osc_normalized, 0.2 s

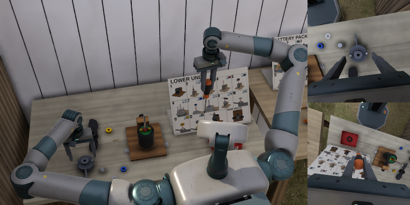R 538 -162 1202, 0 1 -100, -5 100 1, 29. L 546 440 921, 0 -1 -100, 9 100 -1, 98. Camera -557 356 2287, 69 -17 -70, -27 -96 -3

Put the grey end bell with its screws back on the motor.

[0.000, 0.000, 0.000, 0.000, 0.000, 0.000, 1.00, -0.002, 0.003, 0.000, 0.000, 0.000, 0.000, -0.53]
